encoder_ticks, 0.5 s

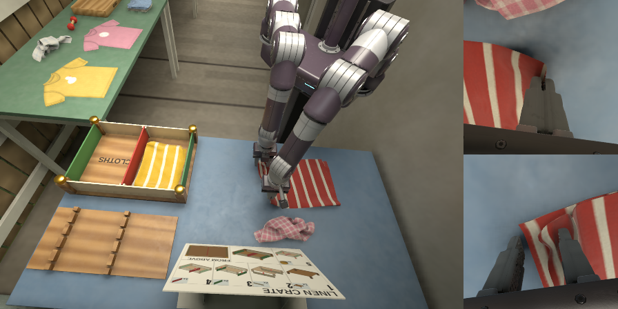R joints -41 87 -16 99 -159 -11 157, 354 89 824, -4 5 -100, -69 72 7, 42. L joints 4 49 51 57 -5 24 -136, 460 223 863, -4 3 -100, 69 -73 -5, 3. Torso joints 860. Base. Camera 838 328 1644, -42 -37 -83, -73 68 6
1577,3039,1870,3169,243,1928,3832,42,2090,2611,2625,2699,1991,2326,505,3,860,0,0,2048

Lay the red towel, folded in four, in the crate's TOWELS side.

1578,3061,1873,3146,246,1931,3827,42,2090,2611,2625,2699,1990,2326,506,0,860,0,0,2048
